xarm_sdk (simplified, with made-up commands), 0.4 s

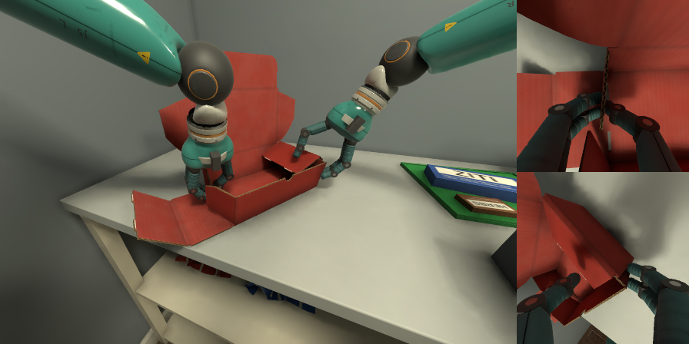R 575 -128 895, 12 51 -85, -17 -83 -53, 65, tips 0 -41 146, 12 42 147, -12 40 146. L 519 106 852, 29 16 -94, 50 -87 0, 0, tips 0 6 144, 12 -7 146, -12 -8 146. Base. Head 0 28. Camera 199 0 1067, 88 0 -47, 0 -100 0
right.set_servo_cartesian([575.0, -128.4, 895.0, -148.2, -0.5, -11.8])
right.set_gripper_position(437)
right.move_thumb(0.0, -41.0, 145.6)
right.move_index(11.5, 41.7, 146.7)
right.move_middle(-11.5, 40.2, 146.5)
left.set_servo_cartesian([518.9, 106.2, 851.6, 179.8, -19.4, 30.1])
left.set_gripper_position(0)
left.move_thumb(0.0, 5.9, 144.3)
left.move_index(11.5, -7.0, 146.2)
left.move_middle(-11.5, -7.9, 145.7)
base.move(0.0, 0.0, 0.0)
head.move(0.1, 27.9)

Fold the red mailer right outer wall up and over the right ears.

right.set_servo_cartesian([580.1, -134.4, 890.3, -152.8, -0.5, -9.7])
right.set_gripper_position(416)
right.move_thumb(0.0, -40.8, 145.8)
right.move_index(11.5, 35.1, 145.7)
right.move_middle(-11.5, 40.3, 147.1)
left.set_servo_cartesian([518.1, 106.5, 836.9, 179.8, -18.7, 29.9])
left.set_gripper_position(2)
left.move_thumb(0.0, -23.1, 124.4)
left.move_index(11.5, 17.3, 134.4)
left.move_middle(-11.5, 18.8, 129.0)
